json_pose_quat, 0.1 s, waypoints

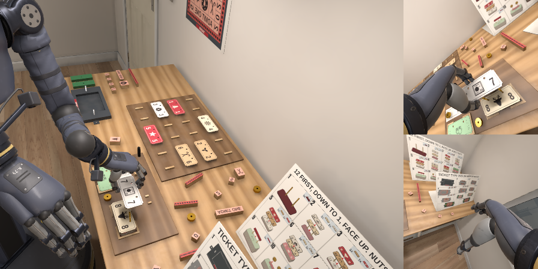R 572 -215 407, 0 0 -100, 100 0 0, 96, tips 15 -12 123, 21 106 124, 4 106 125, -13 107 122, -28 104 102. L 488 111 124, 3 3 -100, -67 -74 -4, 47, tips 15 -14 124, 24 -76 125, 6 -76 125, -10 -42 56, -22 -42 51. Base. Camera 880 -425 882, -24 73 -64, 92 39 10
{"right": {"position": [0.572, -0.215, 0.407], "rotation": [0.000, -0.707, -0.707, 0.000], "gripper": 0.096, "thumb": [0.015, -0.012, 0.123], "index": [0.021, 0.106, 0.124], "middle": [0.004, 0.106, 0.125], "ring": [-0.013, 0.107, 0.122], "little": [-0.028, 0.104, 0.102]}, "left": {"position": [0.488, 0.111, 0.124], "rotation": [0.017, -0.932, 0.362, -0.007], "gripper": 0.047, "thumb": [0.015, -0.014, 0.124], "index": [0.024, -0.076, 0.125], "middle": [0.006, -0.076, 0.125], "ring": [-0.010, -0.042, 0.056], "little": [-0.022, -0.042, 0.051]}, "base": [0.000, 0.000, 0.000]}

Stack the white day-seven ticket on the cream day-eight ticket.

{"right": {"position": [0.572, -0.214, 0.407]}, "left": {"position": [0.479, 0.083, 0.109], "rotation": [0.015, -0.932, 0.361, -0.008], "gripper": 0.033, "thumb": [0.016, -0.026, 0.123], "index": [0.023, -0.069, 0.124], "middle": [0.006, -0.071, 0.124], "ring": [-0.010, -0.041, 0.057], "little": [-0.021, -0.042, 0.051]}}
